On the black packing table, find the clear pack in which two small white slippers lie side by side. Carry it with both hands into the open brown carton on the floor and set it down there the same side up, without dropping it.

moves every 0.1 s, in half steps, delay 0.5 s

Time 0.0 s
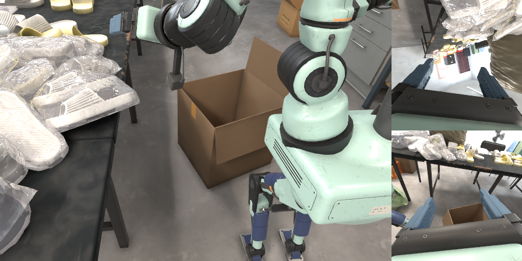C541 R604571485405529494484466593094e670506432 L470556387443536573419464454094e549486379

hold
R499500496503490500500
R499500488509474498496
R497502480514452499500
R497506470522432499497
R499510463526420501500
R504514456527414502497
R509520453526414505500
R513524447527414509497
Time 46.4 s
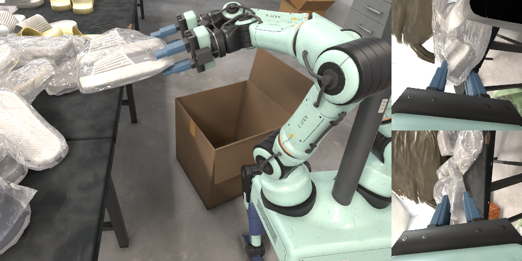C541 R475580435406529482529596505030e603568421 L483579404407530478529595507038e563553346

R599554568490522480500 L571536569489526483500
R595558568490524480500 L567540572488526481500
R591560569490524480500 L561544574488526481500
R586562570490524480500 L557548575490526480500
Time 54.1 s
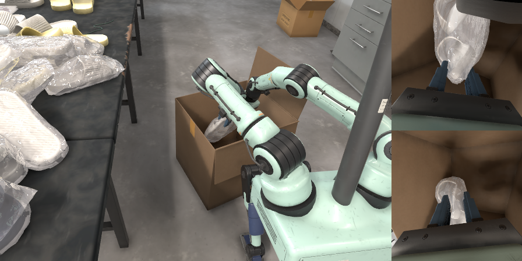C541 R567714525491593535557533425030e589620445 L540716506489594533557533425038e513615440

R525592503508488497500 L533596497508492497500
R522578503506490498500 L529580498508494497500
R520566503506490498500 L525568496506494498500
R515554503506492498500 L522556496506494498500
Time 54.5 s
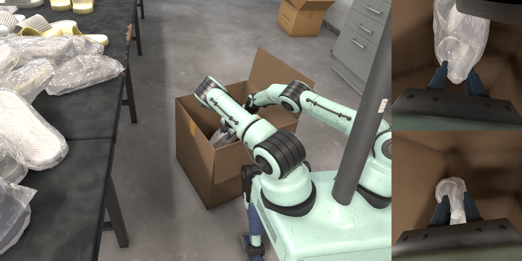C541 R571734527494592539562534429030e592636447 L546739506492593537562534429038e517635444

R512542503 L519546498
R508528501 L512536503503498498500
R504514502502496499500 L506530508
L501526512502500499500
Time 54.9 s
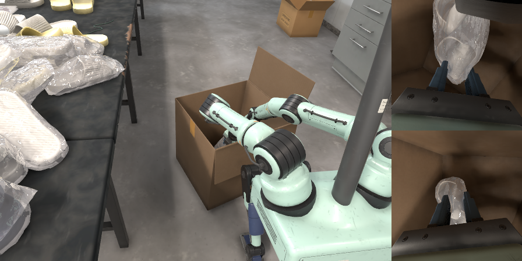C541 R576751527493591542566535434030e597649448 L552757506492591540567535434038e522649444

L500524510
R499500498 L500518507
hold
hold
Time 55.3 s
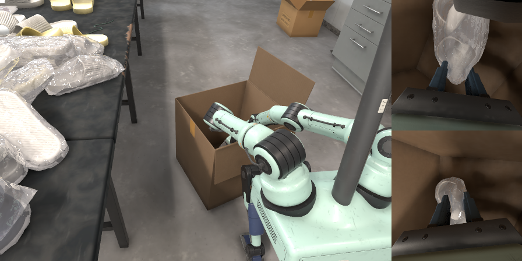C541 R578756527493590543568536436030e599655448 L554763506491591541569535436038e525656443

hold
hold
hold
hold
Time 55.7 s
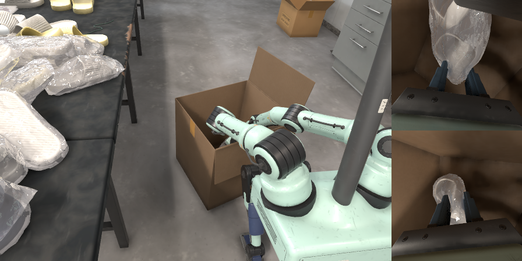C541 R578757528493590544568536437030e599655448 L555767507492590542569536437038e527658443

L500498500502502499500
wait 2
L500500500500500500500
hold
R499500498498498501540 L500502500498498501540
R499500498498498501540 L501502502498500501540
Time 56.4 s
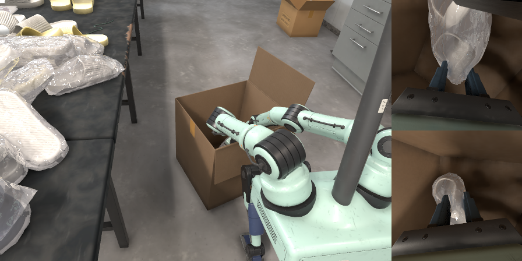C541 R578757528493590544568536437030e599655448 L555767507492590543569536437038e527658443

R500500500500498500540 L501502502498500501527
hold
hold
R500500500500500500500
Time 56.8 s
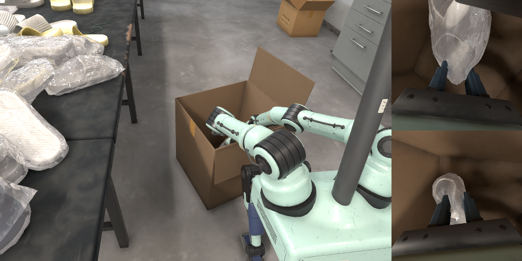C541 R578757527493590544568536437035e599655448 L554767507492590543569536437067e527658443

R500500500 L500508497497500500500
L500522497493500498500
L503538490488500494500
L508548481483500491500
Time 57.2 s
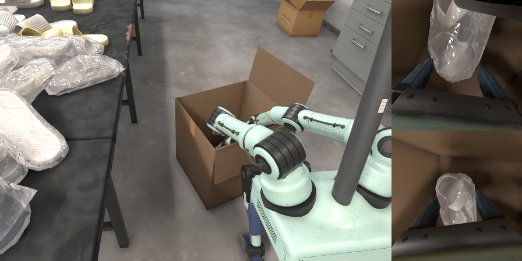C541 R578757527493590544569536437075e599655448 L555767507491590542569536437094e528658443

R500486497 L514546469479500489500
R500460490500500503500 L522534456475500487500
R500424480499502506500 L525518453475500487500
R500394470500504510500 L525506453477500487500
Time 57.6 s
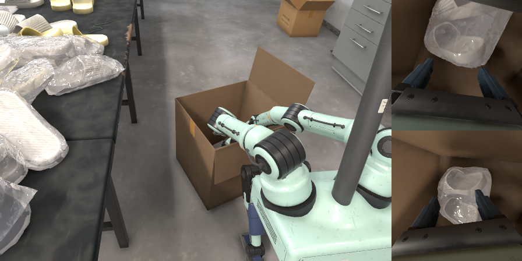C541 R578757527493590544569536437075e599655448 L555770507492592539569533436094e529660443

R498374461500506513500 L519484465482500489500
R497364457501508517500 L511454479486502491500
R499360456503512523500 L504420489488504494500e458440507
R503360455505518526500e590342519 L504388495488506494500e448418507
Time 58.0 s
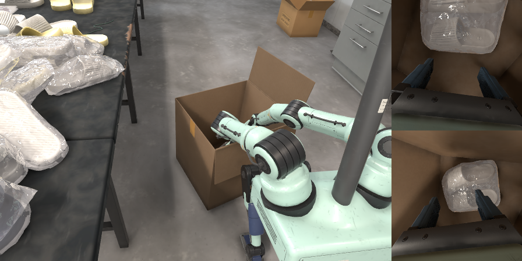C541 R578751526492590544568537437075e597646449 L557776500499596527571520432094e532663443

R506360455508520527500 L503368498488508494496
R506360452508522524500 L502356499491510494500
R512362450509522518500 L502354499492512496500
R514364446509520516500 L502352499493512498500e464394495
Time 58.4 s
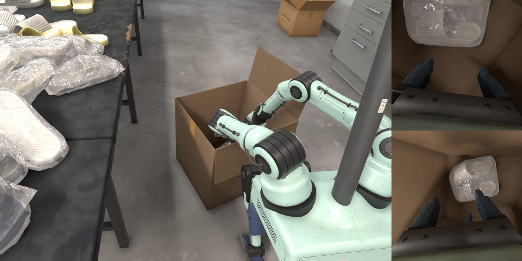C541 R578730520485588545561544434075e602616454 L560770496504598518571509430094e528658444

R522366446508520511500 L502352499493512498495e466400488
R530370447509520508500 L503354498494512499500e469404483
R541372451509518508500e547396424 L505354496494514499496
R556376455510518507500e563402424 L506354495493514500500
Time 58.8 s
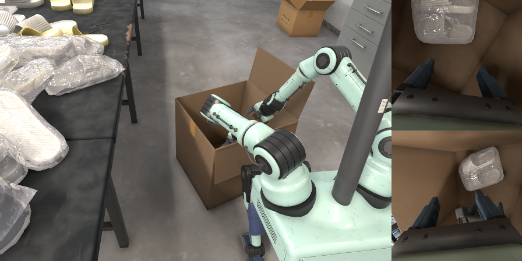C541 R579707512479583552546555431075e616593453 L560748496508599512568504426090e519641444

R570380464510518507500 L508354494490516503496
R583384470510518507500 L513354490486518505500
R592388475512518509500 L525362476486520508496
R597390479512516509500 L536376452484522509500e517428489
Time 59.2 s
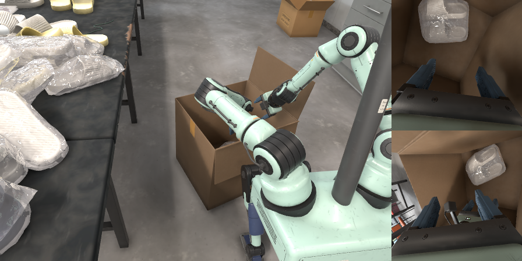C541 R583684503480579558536561430075e624574443 L561723495509599509562501422081e514624442

R601394481513516507500 L550404424486518508500
R606396484513516507500 L559438399489514506500
R607398486513516507500 L560470391494508505500
R612400488512516509500 L556492399
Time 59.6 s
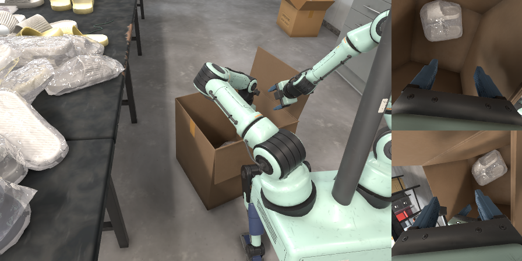C541 R595664497482574565527567431075e640561430 L563699494507600502554497416073e515609440

R603410490512514509500 L540502424497502502500
R591422494510512507500 L522504456
R568444496
R539468498504506502500 L502502496499500498500
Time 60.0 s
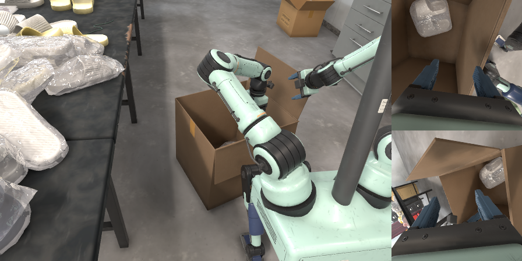C541 R611647494485568572518574435075e663556417 L571686479503600495547494412073e517599437

hold
hold
hold
L501522494e496514505
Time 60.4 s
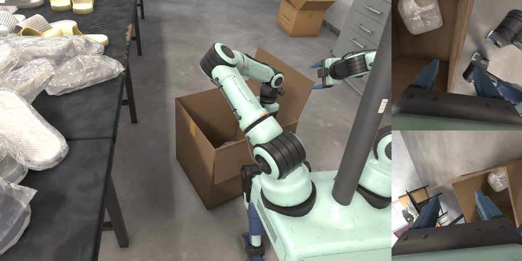C541 R628632492487562577510578438075e682559402 L576686469502600494546494411073e518595437

Re507504502 L502548489502500499500e496528511
L502580489e499548521
L501596494e503562528
L500596497e506564528
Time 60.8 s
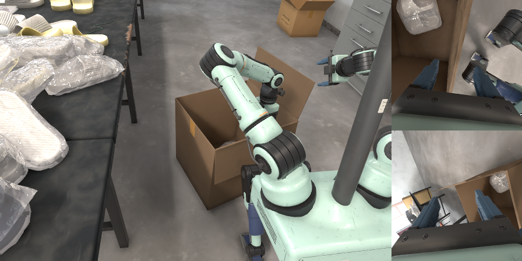C541 R629631492488562578509579439075e684559401 L576686469503600494546493411073e518596437

L500586500e504554522
L500566500e505542516
L500548500e504532512
L500528500e503522508
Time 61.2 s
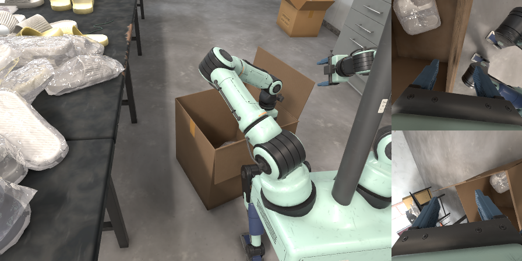C541 R629631492488562578509579439075e684560401 L577697468503600494546493411073e518602440

hold
hold
L497500500501500502460
L497500500501500502460
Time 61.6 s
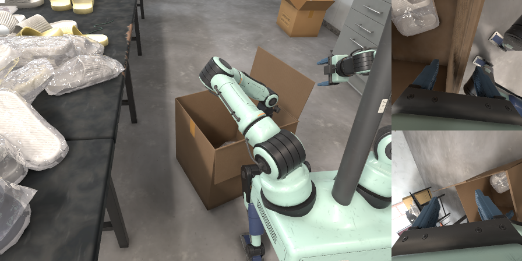C541 R629631492488562578509579439075e684560401 L577710468503600494546493411073e519610443

L500500500500500500460
L500500500500500500460
hold
hold
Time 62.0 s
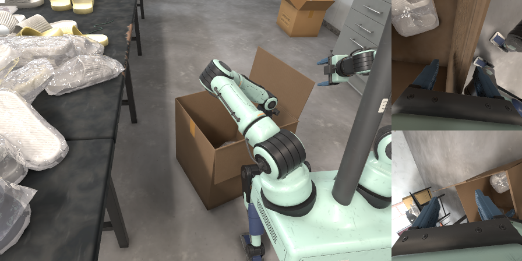C541 R629631492488562578509579439075e684559401 L577711468503600494546494411071e519612443

hold
hold
L493484513500500500500
L487470533
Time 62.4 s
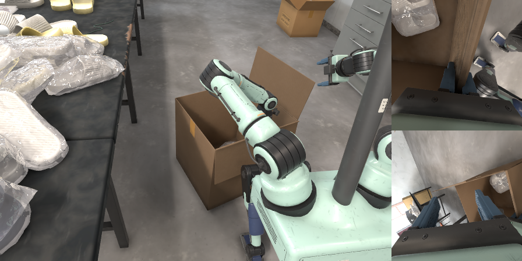C541 R629631492488562578509579439075e684559401 L577711468503600494546494411014e519612443

L484464568499500498500
L487470595
L494482618e530530523
L501488623
L503494616
L502492602
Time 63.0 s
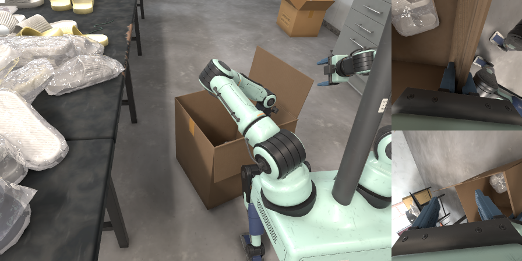C541 R629631492488562578509579439075e684559401 L575708472504600492546491412014e518611443

L501494587
L502496572
L506508548
L511520524510500503500
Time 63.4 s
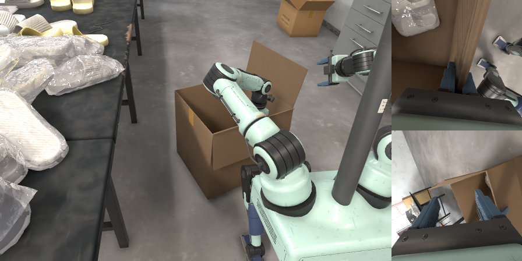C541 R629631492488562578509579439075e684560401 L575706490505599490545489412014e524617447

L514526502
L513524490507502502500
L510516490
L505508494
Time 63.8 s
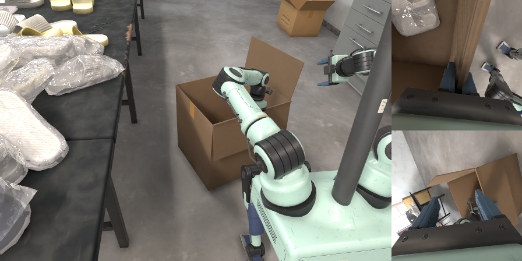C541 R629631492488562578509579439075e684560401 L576706502504599490546489412014e532622451

L502500499503502500500
hold
L501498502
hold
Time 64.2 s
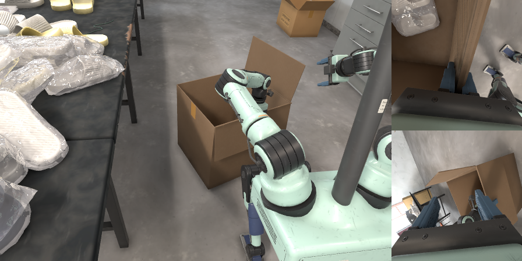C541 R629631492488562578509579439075e684560401 L578710502503600494546493412014e533623451

L501502502503502500540
L501502502503502500540
L500502500500502500540
L499502498500500500500
hold
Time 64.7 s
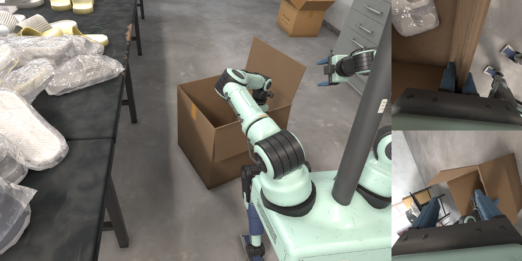C541 R629631492488562578509579439075e684560401 L578711501503600494546493412016e533623451

hold
L500488500e496498498
L500464500e492486496
L500432500
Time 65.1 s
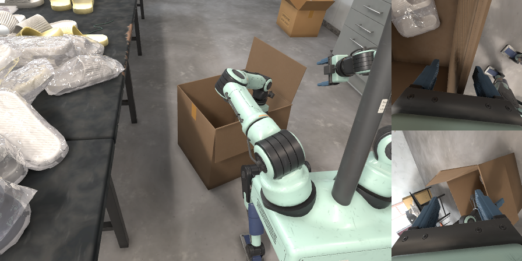C541 R629631492488562578509579439075e684560401 L578711502503600495546494411072e533623451

L500404500
L500386497
L500378493504500499500
L499378486512500499500e469418466
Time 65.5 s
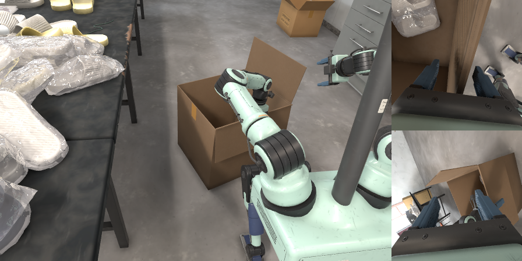C541 R629631492488562578509579439075e684560401 L578709502503600495546494411072e532623451

L496380475522500496500
L495390471528500497500
L495406471528500497500
L497434477522500496500
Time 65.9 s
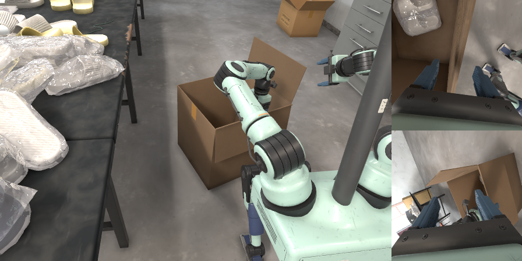C541 R629631492488562578509579439075e684560401 L578692501503600496546495411072e530612449

L497464487
hold
hold
hold
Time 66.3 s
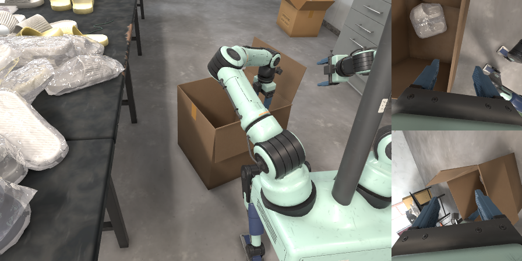C541 R629631492488562578509579439075e684559401 L577673497505599510546507411072e523596440

L500500500
hold
hold
hold
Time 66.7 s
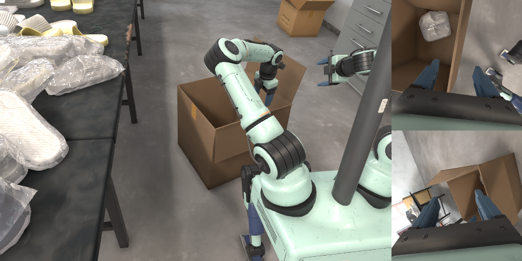C541 R629631492488562578509579439075e684559401 L577668496506599515546511412072e521592436

hold
hold
hold
hold
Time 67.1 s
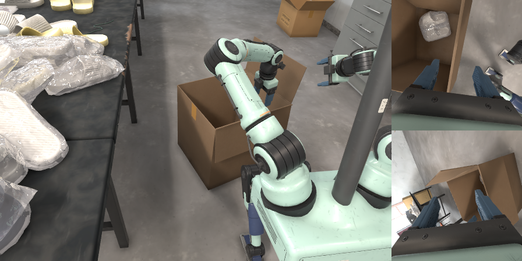C541 R629631492488562578509579439075e684559401 L577668496506599515546511412072e521592436

hold
hold
hold
hold
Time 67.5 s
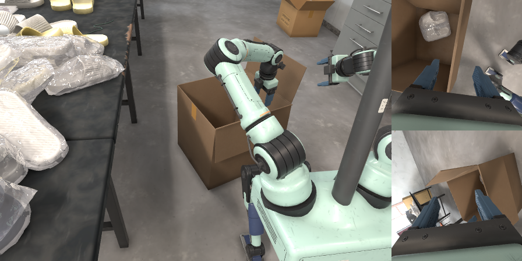C541 R629631492488562578509579439075e684559401 L577668496506599515546511412072e521592436

done
